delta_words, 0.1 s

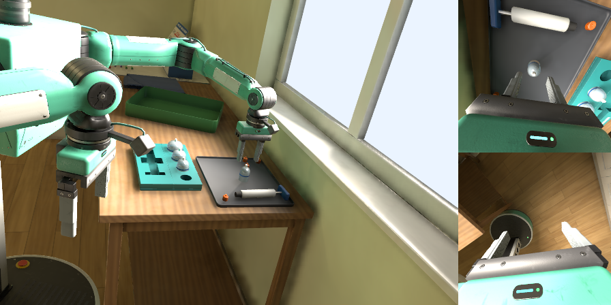R -168 391 555, 0 100 0, -11 0 -99, 110. L 163 542 1189, -1 100 0, -94 -1 -34, 51. Base. Camera 633, 7 41 91, 98 -18 0

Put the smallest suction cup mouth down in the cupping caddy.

R down 1 L down 3 away 1 tipaway 0 B500500500
